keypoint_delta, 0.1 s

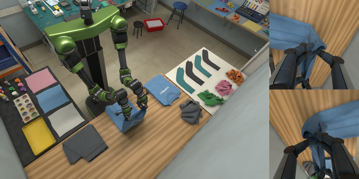R 17 1097 433, 10 99 -11, -48 15 87, 0, tips 0 -6 142, 12 8 144, -12 7 144. L 137 1092 528, 10 99 -12, 75 -16 -64, 0, tips 0 6 142, 12 -9 145, -12 -7 144. Base. Camera 2160, 6 84 54, 100 -7 0

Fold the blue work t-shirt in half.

R484491520498500501497499501t500515492i500488495m500487494 L483490520498500503498500503t500485492i500514493m500512494 B500500500
